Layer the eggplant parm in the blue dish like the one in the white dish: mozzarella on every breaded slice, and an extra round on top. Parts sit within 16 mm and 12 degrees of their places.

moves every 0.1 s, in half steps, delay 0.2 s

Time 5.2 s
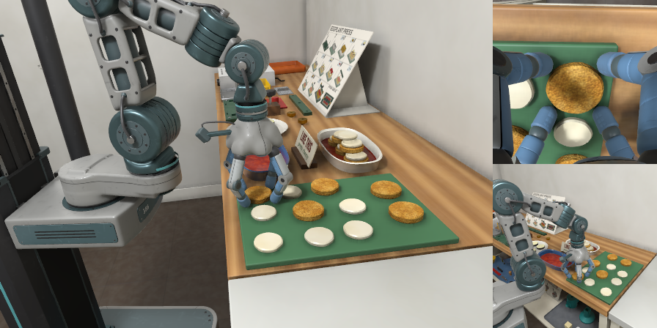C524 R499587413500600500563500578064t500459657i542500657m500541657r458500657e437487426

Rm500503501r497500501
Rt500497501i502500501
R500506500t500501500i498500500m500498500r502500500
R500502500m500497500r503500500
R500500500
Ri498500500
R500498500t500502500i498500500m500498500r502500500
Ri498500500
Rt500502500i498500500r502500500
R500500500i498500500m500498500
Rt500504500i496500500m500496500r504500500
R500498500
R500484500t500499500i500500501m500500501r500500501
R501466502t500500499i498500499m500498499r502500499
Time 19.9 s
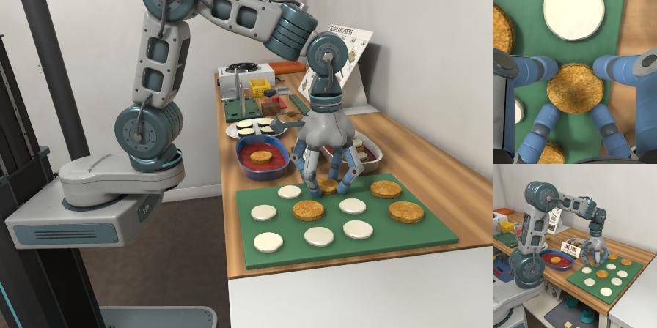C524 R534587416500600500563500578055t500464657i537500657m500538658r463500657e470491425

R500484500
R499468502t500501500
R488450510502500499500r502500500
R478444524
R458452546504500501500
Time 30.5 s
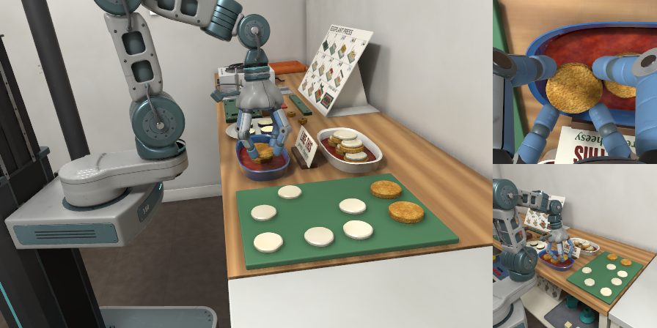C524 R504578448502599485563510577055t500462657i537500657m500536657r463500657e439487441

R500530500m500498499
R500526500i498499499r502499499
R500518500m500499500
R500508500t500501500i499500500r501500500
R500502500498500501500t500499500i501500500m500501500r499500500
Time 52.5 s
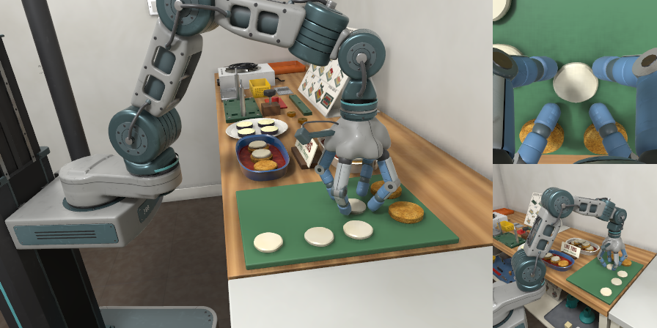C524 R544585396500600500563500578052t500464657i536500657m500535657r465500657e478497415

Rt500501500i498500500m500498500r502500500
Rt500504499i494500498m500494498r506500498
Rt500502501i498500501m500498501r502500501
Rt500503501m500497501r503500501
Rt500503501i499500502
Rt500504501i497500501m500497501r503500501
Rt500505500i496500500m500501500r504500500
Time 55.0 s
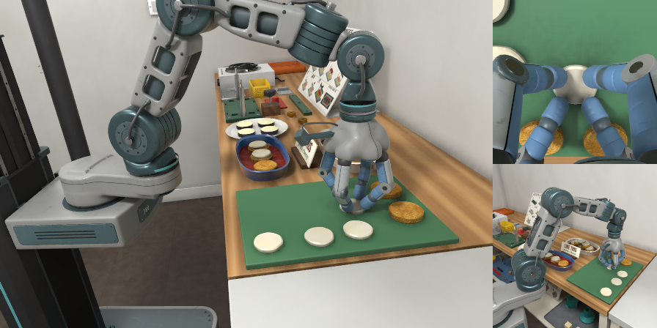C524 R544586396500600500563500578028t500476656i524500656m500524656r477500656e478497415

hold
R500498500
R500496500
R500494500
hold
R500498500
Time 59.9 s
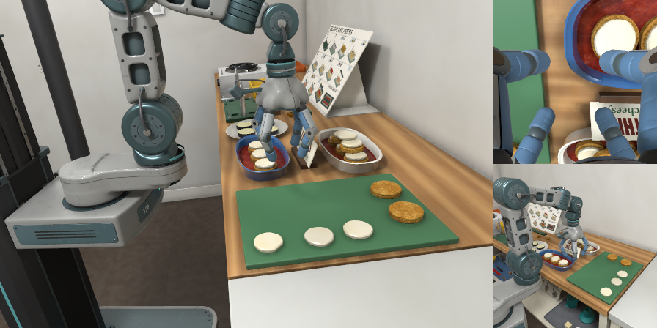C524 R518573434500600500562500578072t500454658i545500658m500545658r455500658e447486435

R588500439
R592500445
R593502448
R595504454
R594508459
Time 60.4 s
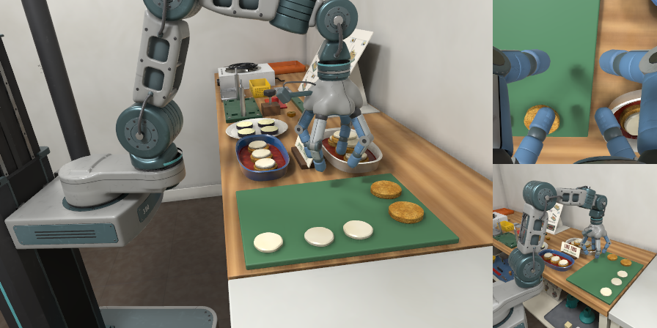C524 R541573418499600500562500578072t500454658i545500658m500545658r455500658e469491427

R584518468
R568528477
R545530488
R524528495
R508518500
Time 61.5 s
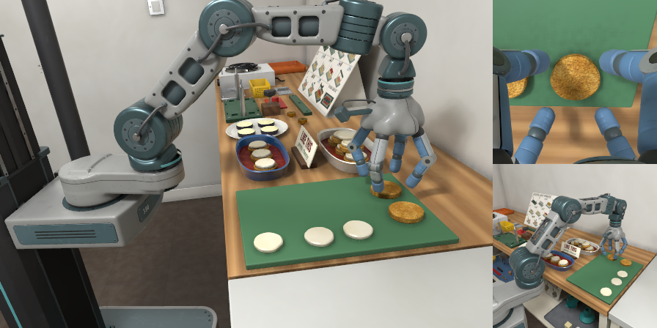C524 R563581408500600500563500578072t500454658i545500658m500545658r455500658e493507420

R502530499t500503499i496500499m500496499r504500499
R500524500t500503500i497500500m500497500r503500500
R498512501t500503499i497500499m500497499r503500499
R500504500t500499500i500500501m500500501r500500501
Rt500501500i499500500m500499500r501500500
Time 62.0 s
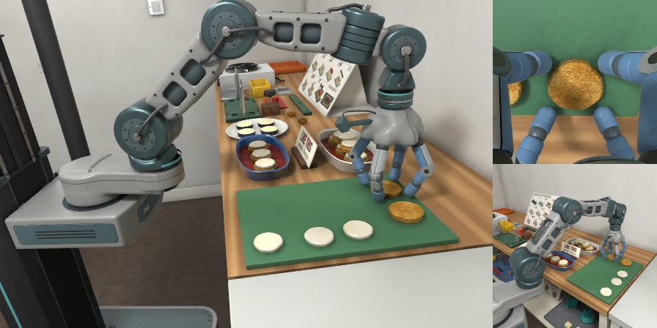C524 R564586408500600500563500578067t500457657i543500657m500543657r457500657e494508420

Rt500504500i496500500m500496500r504500500
Ri495500500m500495500r505500500
Rt500504500i495500500m500495500r505500500
Rt500504500i495500500m500495500r505500500
Rt500504500i495500500m500495500r505500500
Rt500499500i499500500m500499500r501500500
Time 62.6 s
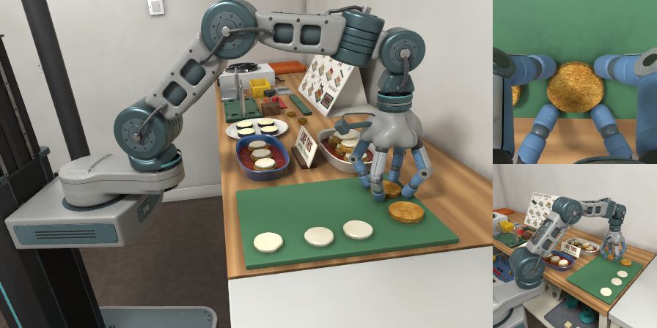C524 R564587408500600500563500578057t500462657i538500657m500538657r462500657e494508420

Rt500501500i497500499m500497499r503500499
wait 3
R500484500t500501499
R501464502
R497442505
R489430512
R469426528
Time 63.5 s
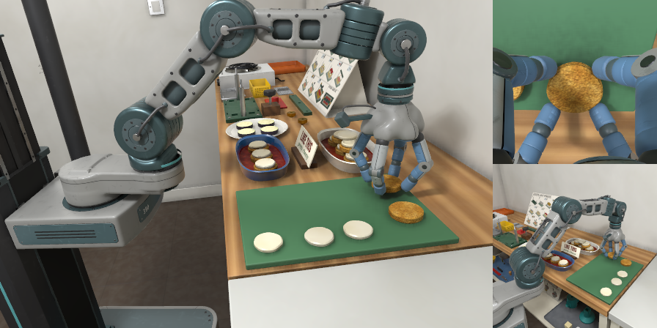C524 R564583408500600500563500578055t500463657i536500657m500536658r464500657e493507420

R450432549
R435454566
R426478573
R421492577
R419498577
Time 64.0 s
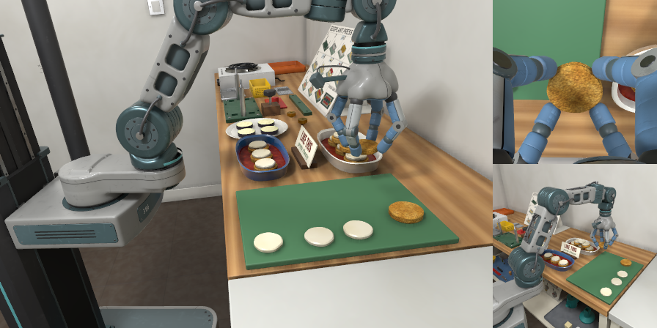C524 R552566420501600500563500578055t500463657i536500657m500536658r464500657e482497426

R420500579
R422500578
R421500577
R421500577
R422500578
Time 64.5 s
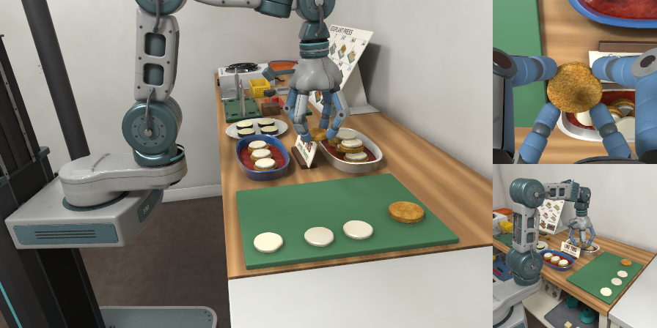C524 R531566441501600500563500578054t500463657i536500657m500536657r464500657e462488435

R422500578
R422506578e440500523
R426514573
R439530561
R455542545
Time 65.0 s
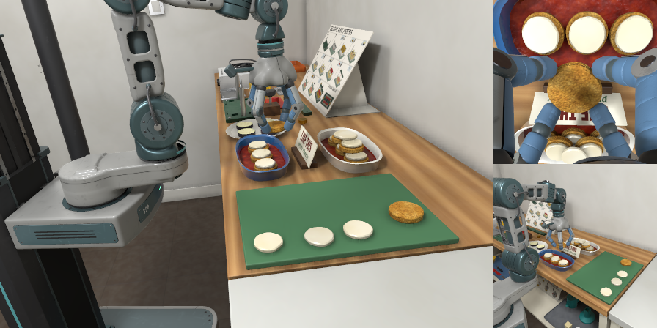C524 R511567461501600500563500578054t500463657i536500657m500536657r464500657e444487441

R473542527
R487536512
R497520503
R500506500
hold
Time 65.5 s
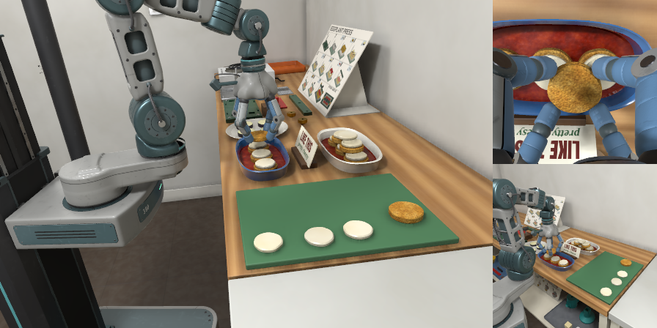C524 R502576470500600500563500578054t500463657i536500657m500536657r464500657e439487444

hold
hold
R500516500
R500530500
R500528500
R499518498t500501500i498500499r502500499
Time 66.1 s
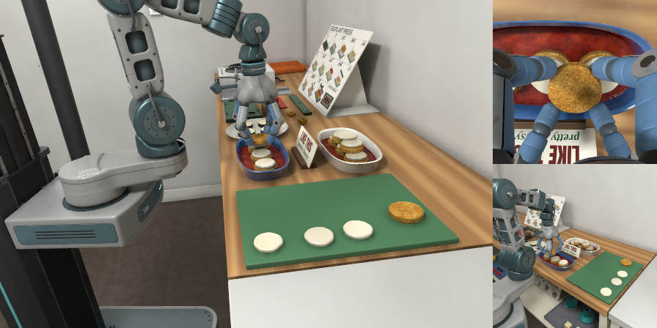C524 R502579470500600500563500578054t500463657i536500657m500536657r464500657e440487444

R499510498i499500500m500499500r501500500
Rt500499500i501500500m500501500r499500500
Rt500497500i503500500m500503500r497500500
hold
Rt500499500
Ri502500500m500502500r498500500
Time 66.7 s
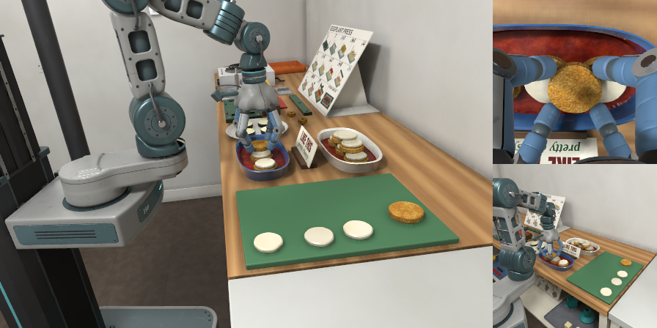C524 R502582470500600500563500578058t500461657i538500657m500538658r463500657e441487445

Rm500501500
Rt500499500
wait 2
R502484499t500494500i506500500m500506500r494500500
R502468493
R508460472
R517464447i502500500
R528474422
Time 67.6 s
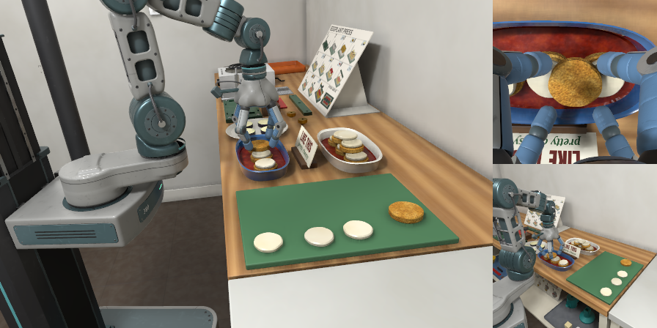C524 R502579470500600500563500578069t500456657i544500657m500543658r457500657e440487444

R536486407
R542496404
R546498404
R548500406
R553500406
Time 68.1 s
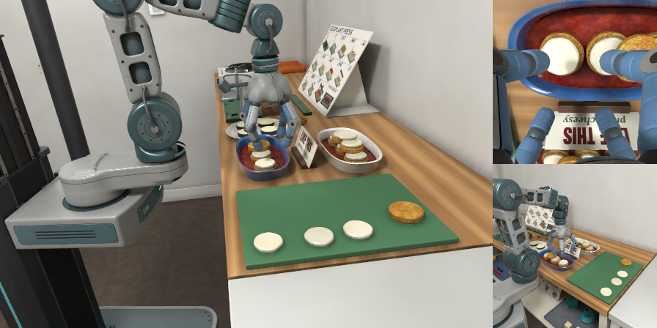C524 R510573450500600500563500578073t500454657i546500657m500546658r454500657e442487437

R558500409
R561500412
R563500414
R567500417
R572500421
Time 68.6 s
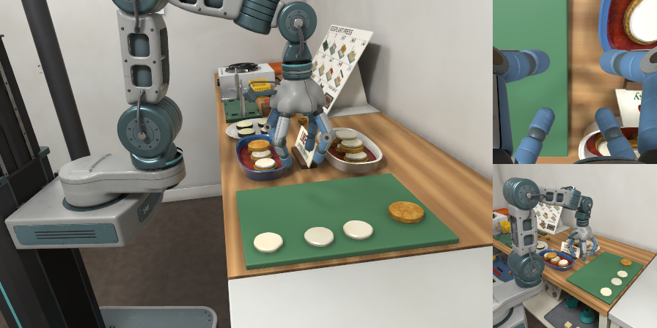C524 R524573425500600500562500578073t500454657i546500657m500546658r454500657e455487429

R575500425
R578500428
R579502430
R583504435
R582508439
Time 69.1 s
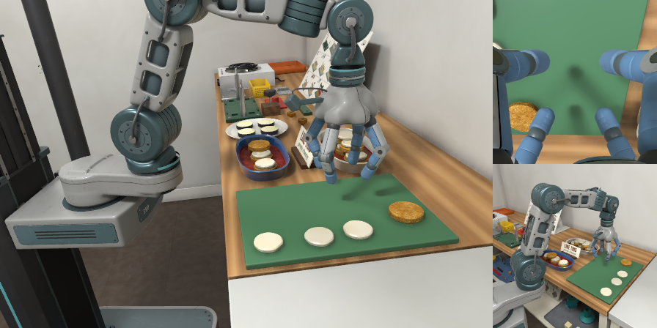C524 R543573404499600500562500578073t500454657i546500657m500546658r454500657e474494419

R573518451
R559526461
R539530478
R522528489
R510516497
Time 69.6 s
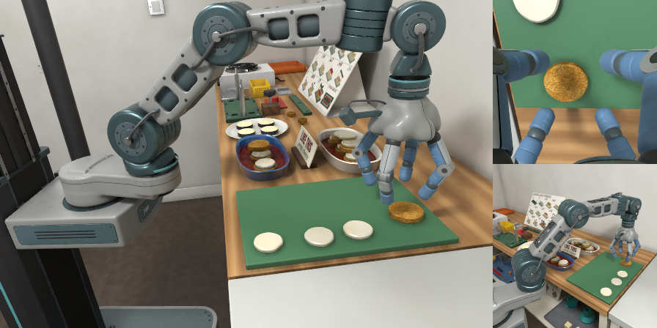C524 R562577389499600500563500578073t500454657i546500657m500546658r454500657e493511409

hold
hold
hold
hold
R502514499i499500500m500499500r501500500
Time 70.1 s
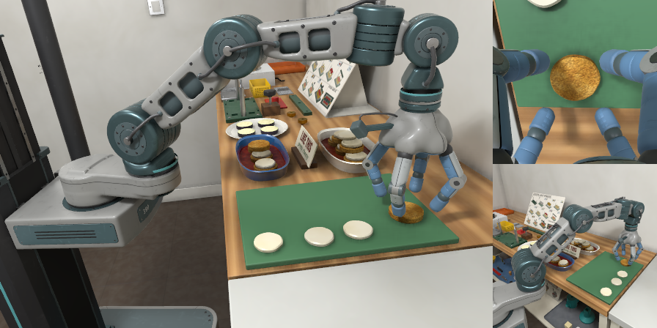C524 R565581387500600500563500578073t500454657i546500657m500546658r454500657e496514408

R502528499t500502500i497500499m500496499r503500499
R502530499t500504500i496500500m500496500r504500500
R500524500t500502500m500497499
R498514501t500501500i497500500m500497500r503500500
Rt500501500
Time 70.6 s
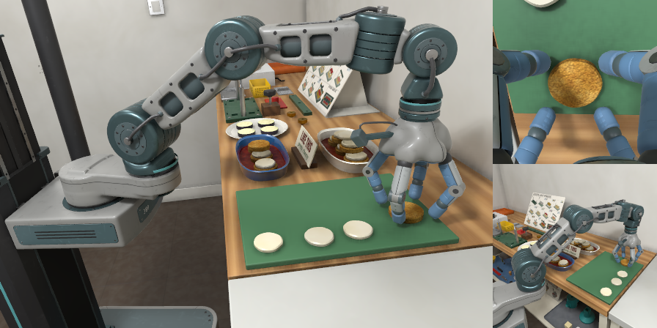C524 R565585387500600500563500578068t500456657i544500657m500543657r456500657e496515408

Rt500502500i498500500m500497500r502500500
Rt500501500i498500500m500498500r502500500
Rt500501500i497500500m500498500r503500500
Rt500504500i496500500m500496500r504500500
Ri496500500r504500500
Rt500504500i496500500m500496500r504500500
Rt500504500i499500500m500496500r504500500
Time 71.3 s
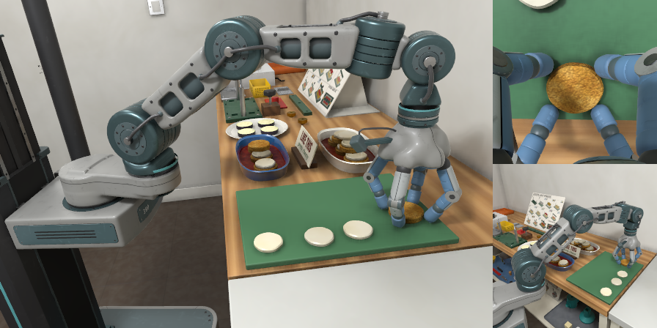C524 R565587387500600500563500578060t500459657i538500657m500538657r462500657e496515408

Rt500504500i501500500m500501500r499500500
Rt500501500i497500499m500497499r503500499
Ri496500499
Rm500496499r504500499
Ri497500499
hold
Rr503500499
hold
R500492500i498500500
R500478500
R495460504
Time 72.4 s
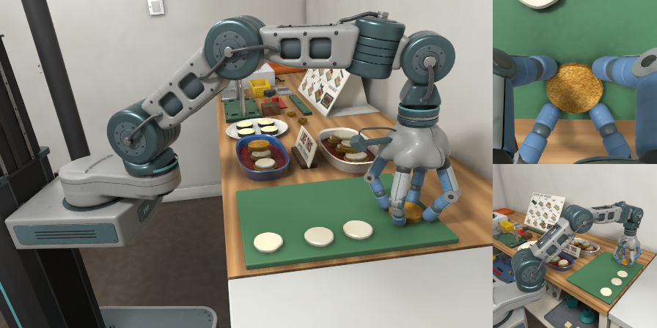C524 R565587387500600500563500578055t500463657i536500657m500536657r464500657e496515408

R483446512
R465446528
R441458545
R424474559
R417488565
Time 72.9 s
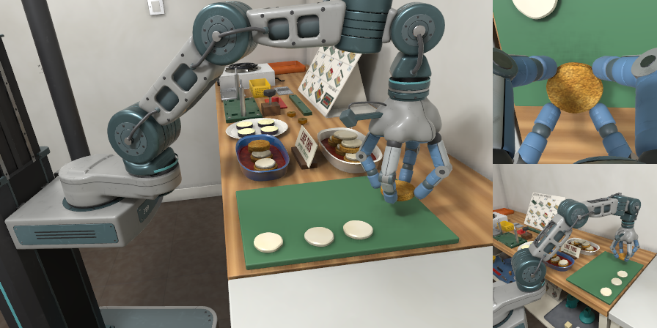C524 R560576391500600500563500578055t500463657i537500657m500536657r464500657e492509410

R419498569
R420500573
R422500574
R424500573m499497499
R427500577m499497499
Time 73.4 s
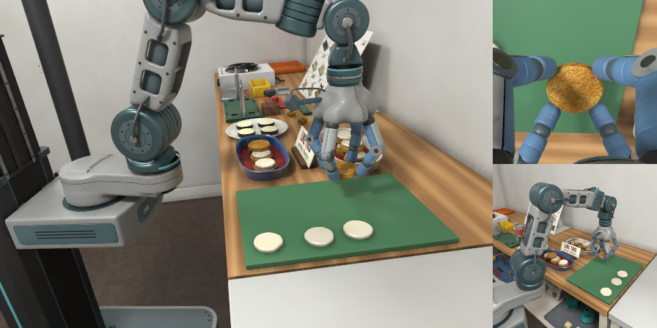C524 R541573407501600500563499578055t500463657i537500657m500536657r464500657e471492421

R428500581m499497499
R431500582
R433500583r502500500
R436500584m499498500
R438502586m499498500e447500531
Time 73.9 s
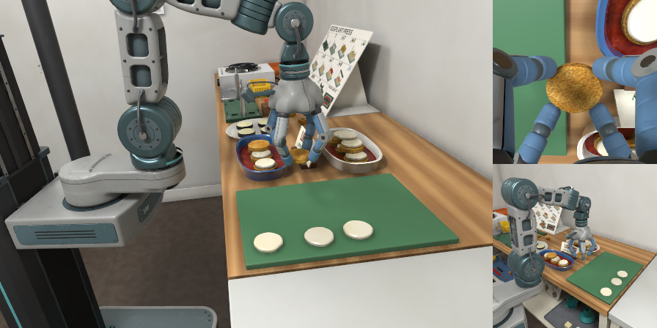C524 R520573430501600500563500578054t500463657i536500657m500536657r464500657e452487430

R445504580m499498499
R455506570m499497499
R466510554m499497499
R478516536m499497499
R487514521m499497499
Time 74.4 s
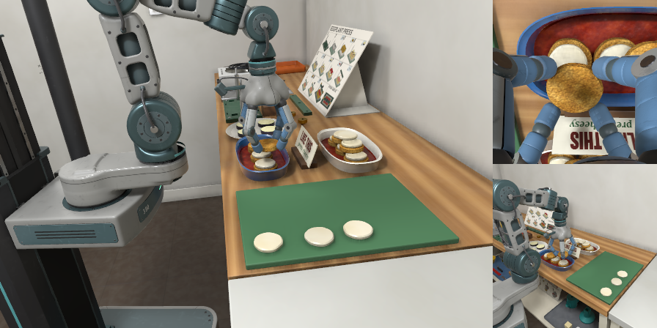C524 R506574451501600500563500578054t500463657i536500657m500536657r464500657e439487437

R496506507m499497499
R499502502m499498499
R500500500m499498499
Rm499498499
R499502498m499497500
R500516500m499497500
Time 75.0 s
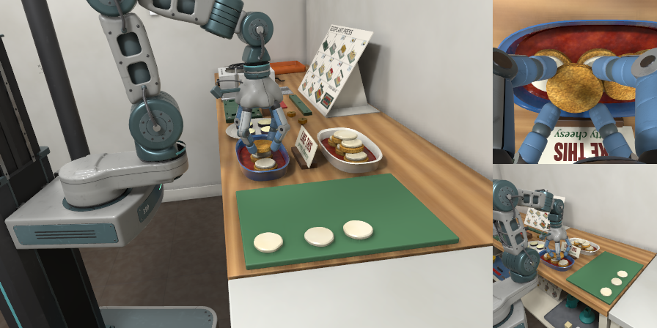C524 R504577455500600500563500578054t500463657i536500657m500536657r464500657e438487438

R500528500m499497500
R502526499m499497499
R500518500i499500500m499498500
R500510500m500499500r501500500
Rt500499500i501500500m500501500r499500500
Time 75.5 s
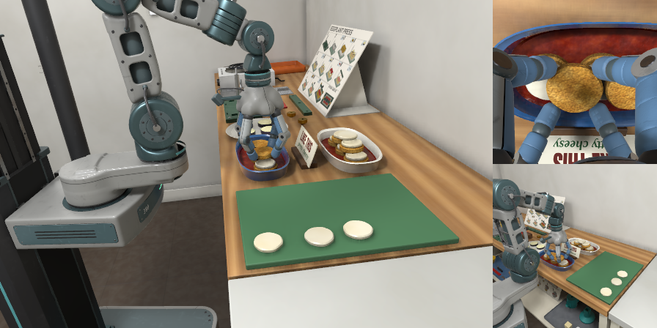C524 R504581455500600500563500578054t500463657i536500657m500536657r464500657e439487439

Rt500497500i503500500m500503500r497500500
hold
hold
Rr498500500
Ri501500500m500501500
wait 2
R499484498
R500468494
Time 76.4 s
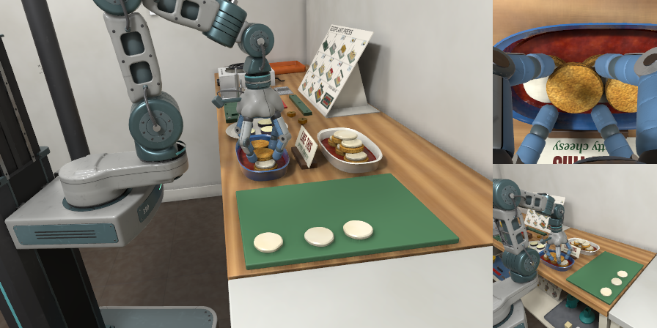C524 R504582455500600500563500578061t500460657i540500658m500540658r460500658e440487439

R499460471i499500500
R498464446
R499474421
R500486404
R499496396
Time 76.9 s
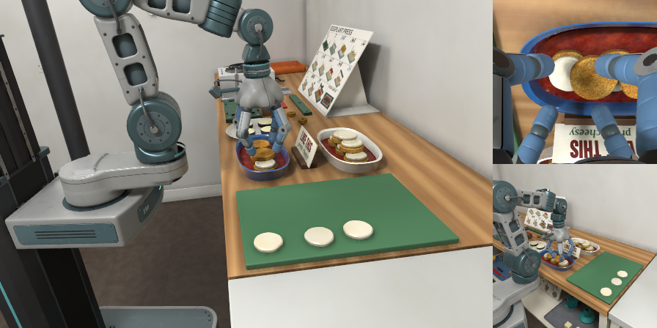C524 R504574447500600500562500578061t500460657i539500658m500540658r460500658e436487436

R499498394r501500500
R499500396
R499500396
R499500394
R499500394
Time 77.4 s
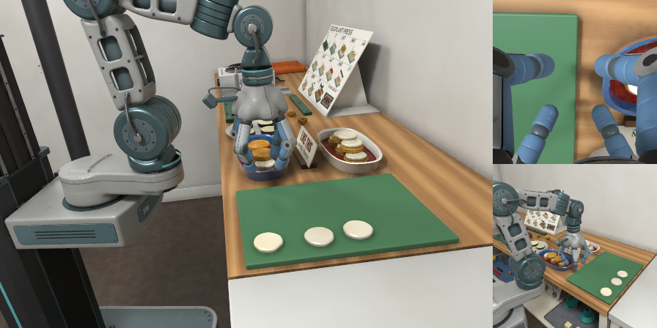C524 R503573420500600501562499578061t500460657i539500658m500540658r461500658e434487429

R499500396
R499500396
R497504396
R499508400
R499518415
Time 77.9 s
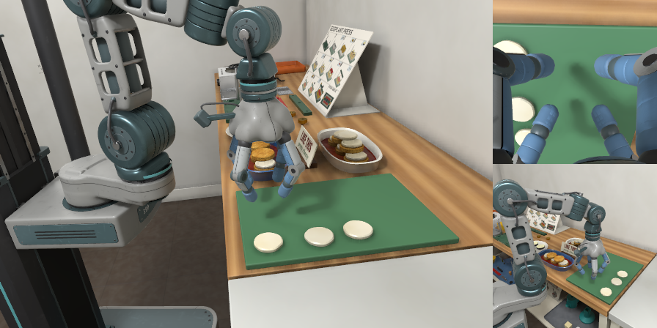C524 R503573392500600501562499578061t500460657i539500658m500540658r461500658e439487419

R500526433
R500530458
R500528479
R500518494
R499506498
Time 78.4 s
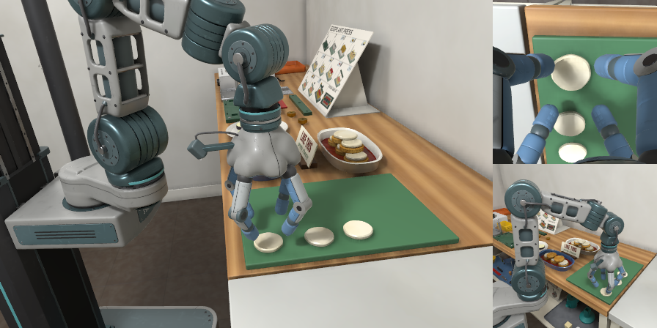C524 R502579374500600501562499578061t500460657i539500658m500540658r461500658e445487409

hold
hold
hold
R500516500t500502499i497500499m500497499r503500499
R499530498t500505499i492500498m500492498r508500498
R499526498t500504500i495500500m500495500r505500500
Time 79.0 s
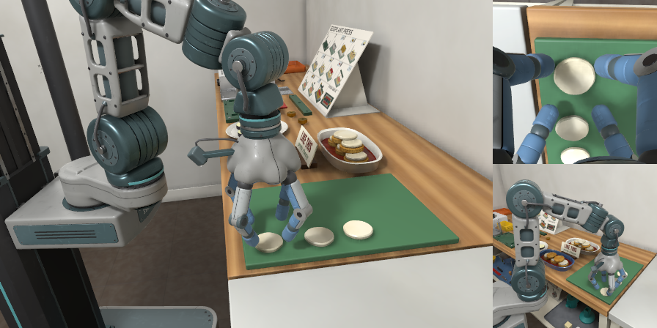C524 R502581373500600500563500578061t500460657i539500658m500540658r461500658e446487408

R500516500t500503501
Rt500500501i502500501m500502501r498500501
Rt500503499i496500499m500496499r504500499
Rt500501500i499500500m500500501r500500501
Rt500503499i495500499m500495499r505500499
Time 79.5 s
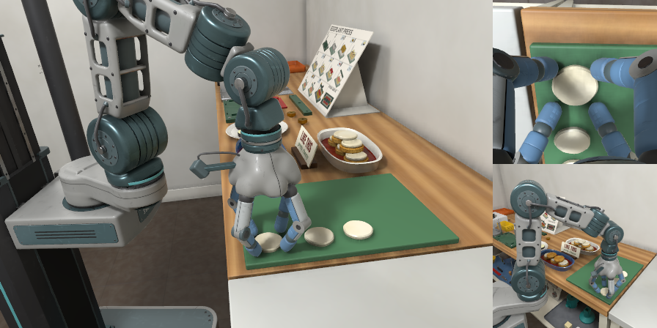C524 R502586373500600500563500578050t500465657i533500657m500534657r467500657e448487407

Rt500503501i497500501m500497501r503500501
Rt500504500i496500500m500495500r505500500
Rt500504500i496500500m500496500r504500500
Rt500505500i495500500m500495500r505500500
Ri501500500m500495500r501500500
Rt500499500i499500500m500499500r501500500
Rt500502499i494500498m500495498r506500498
Rt500504498i491500497m500493497r509500497
Rr508500497
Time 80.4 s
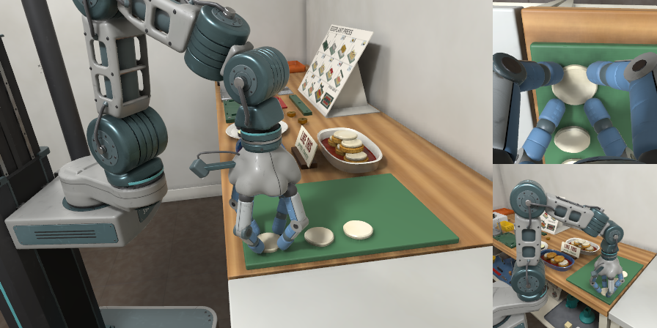C524 R502586373500600500563500578038t500471657i529500658m500528658r472500658e448487407

Rt500504498i493500497m500493497r507500497
Rt500503499i493500498m500494498r507500498
Rt500504499i492500497m500493497r508500497
Ri491500497m500492497r509500497
Ri490500496m500491496r510500496
hold
Rt500504498
R500502500
hold
R500500500
hold
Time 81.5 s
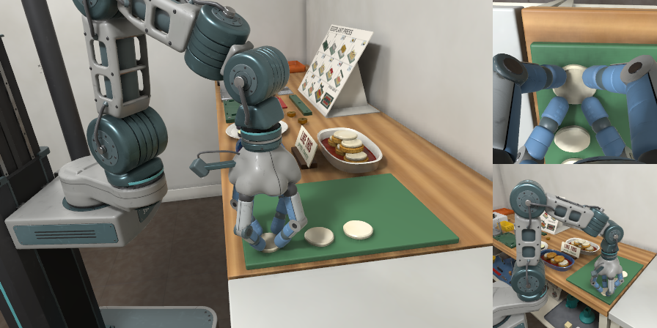C524 R502586373500600500563500578029t500475656i524500656m500523656r477500656e448487407

Rr509500496
hold
R500498500
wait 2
R500496500
R500494500
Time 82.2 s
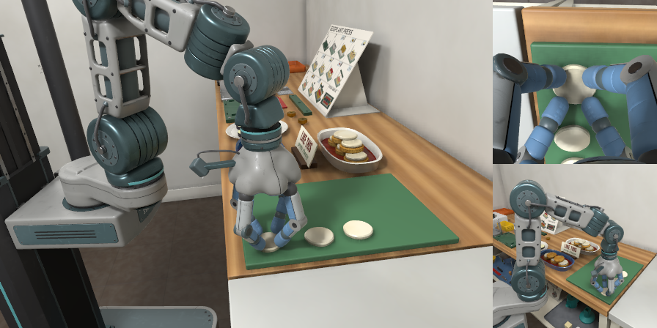C524 R502585373500600500563500578029t500475656i524500656m500523656r477500656e447487407

hold
hold
hold
R500484500
R499466504
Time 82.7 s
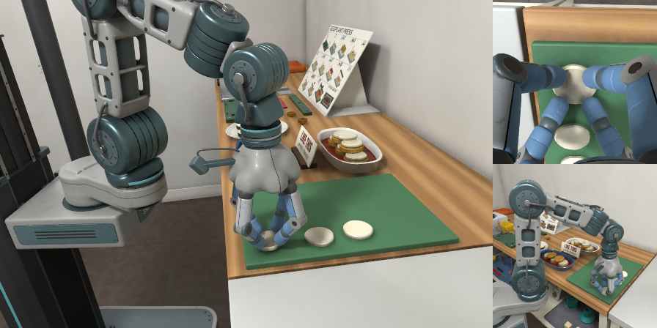C524 R502584373500600500563500578029t500475656i524500656m500523656r477500656e447487407

R500450519
R500444540
R500452569
R499468592
R499484605
